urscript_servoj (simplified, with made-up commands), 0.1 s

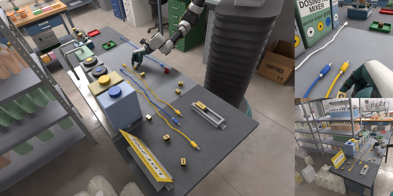R joints 8 22 78 -25 -65 123, 479 -512 28, 57 -12 -81, -22 -98 -1, 9, tips 15 29 124, 16 63 125, 6 44 71, -10 40 63, -21 39 57. Torso joints 443. Base. Camera 1138 102 685, -51 -44 -74, -53 84 -14
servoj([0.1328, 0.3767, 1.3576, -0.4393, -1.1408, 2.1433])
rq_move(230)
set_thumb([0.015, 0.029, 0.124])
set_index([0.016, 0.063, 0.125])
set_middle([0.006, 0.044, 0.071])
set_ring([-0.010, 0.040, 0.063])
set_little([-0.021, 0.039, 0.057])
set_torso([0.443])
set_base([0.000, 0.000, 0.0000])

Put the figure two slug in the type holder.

servoj([0.1261, 0.3825, 1.3981, -0.4343, -1.1676, 2.1279])
rq_move(255)
set_thumb([0.016, 0.041, 0.121])
set_index([0.017, 0.053, 0.122])
set_middle([0.006, 0.044, 0.069])
set_ring([-0.010, 0.040, 0.061])
set_little([-0.020, 0.039, 0.055])
